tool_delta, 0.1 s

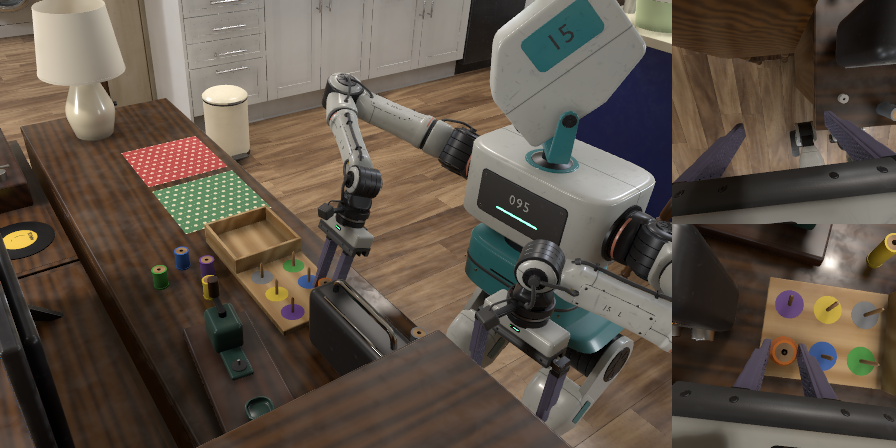R 2 863 1045, -28 94 -19, -55 0 84, 43. L 308 787 700, 0 100 0, -61 0 79, 128. Base. Camera 1659, 2 55 83, 100 -3 0

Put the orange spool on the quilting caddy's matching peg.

R500500500500500500501
